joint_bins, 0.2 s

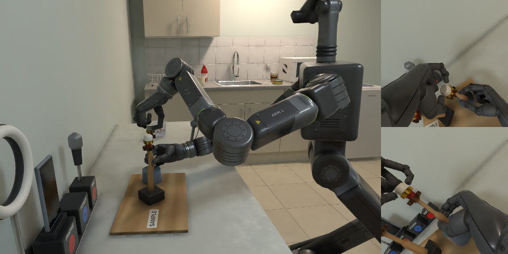R joints 46 -15 -57 56 -36 -12 150, 563 295 88, 16 98 -9, 99 -16 0, 11, tips 15 32 124, 23 58 125, 5 58 125, -10 43 56, -22 42 51. L joints 68 43 -41 100 40 -102 51, 564 301 196, 1 0 -100, -93 -36 -1, 9, tips 3 -30 107, 31 -63 108, 6 -45 70, -10 -41 62, -22 -41 56. Torso joints 269. Base. Camera 146 1078 453, 32 -91 -27, -95 -33 -1

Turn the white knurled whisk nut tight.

128 128 128 128 128 128 128 0 128 128 128 128 128 128 128 128 128 128 128 128 128 128 128 128 128 128 128 128 128 128 39 136 130 128 121 125 128 128 128 128 128 128 128 128 128 128 128 128 128 128
